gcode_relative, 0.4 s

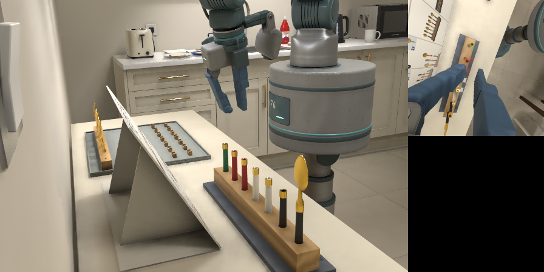R 450 368 237, -19 -16 -97, -98 -4 20, 22. Base. Camera 787 1184 444, -28 -91 -30, -95 31 -4

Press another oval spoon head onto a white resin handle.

G91 G1 X22.6 Y-93.0 Z-7.2 A1.7 B2.6 C-0.3 S22.0
